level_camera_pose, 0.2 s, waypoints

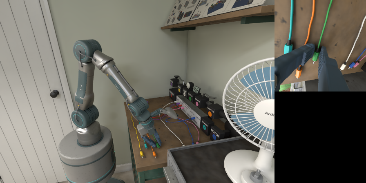R 75 554 660, 37 93 3, 92 -37 15, 16. Base. Camera 568, -3 35 94, 100 7 0
R519639415537593503592463515016 B500500500

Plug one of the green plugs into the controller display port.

R519640415537593503592463515009
